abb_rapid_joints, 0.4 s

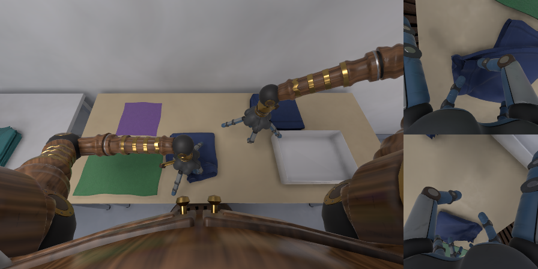R joints 51 99 -131 124 73 -51 -90, 504 -272 950, -1 1 -100, -97 25 1, 65, tips 0 -43 179, 146 0 158, 0 42 179, -145 0 159. L joints 47 54 -124 130 42 -92 -25, 344 57 874, 0 0 -100, 48 88 0, 49, tips 0 35 179, 145 0 159, 0 -34 178, -146 0 158. Torso joints 479. Base. Camera 101 -3 1704, 47 -1 -88, -3 -100 0
T_ROB_R: MoveAbsJ [51.1,99.1,-130.7,124.0,73.4,-51.3,-90.2], vmax, fine, tool0;
T_ROB_R: g_MoveTo 65.5;
T_ROB_R: Set_thumb [0.0,-42.9,178.8];
T_ROB_R: Set_index [145.6,0.0,158.0];
T_ROB_R: Set_middle [0.0,42.2,178.7];
T_ROB_R: Set_ring [-144.5,0.2,159.0];
T_ROB_L: MoveAbsJ [47.5,53.6,-124.4,130.5,41.5,-92.1,-25.3], vmax, fine, tool0;
T_ROB_L: g_MoveTo 49.3;
T_ROB_L: Set_thumb [0.0,35.4,178.6];
T_ROB_L: Set_index [144.5,0.1,159.0];
T_ROB_L: Set_middle [0.1,-33.5,178.2];
T_ROB_L: Set_ring [-145.7,-0.1,157.6];
Set_torso [479.3];
Set_base [0.0,0.0,0.0];

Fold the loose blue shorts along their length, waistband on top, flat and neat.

T_ROB_R: g_MoveTo 66.4;
T_ROB_R: Set_thumb [0.0,-43.5,178.8];
T_ROB_R: Set_index [146.9,0.0,157.5];
T_ROB_R: Set_middle [0.0,42.6,178.8];
T_ROB_R: Set_ring [-146.7,0.2,157.5];
T_ROB_L: MoveAbsJ [47.1,53.1,-124.6,129.7,41.1,-91.9,-24.9], vmax, fine, tool0;
T_ROB_L: g_MoveTo 38.8;
T_ROB_L: Set_thumb [0.0,32.9,178.7];
T_ROB_L: Set_index [145.9,0.1,157.5];
T_ROB_L: Set_middle [0.1,-31.4,179.1];
T_ROB_L: Set_ring [-145.9,-0.1,157.0];
Set_base [0.1,0.0,0.0];
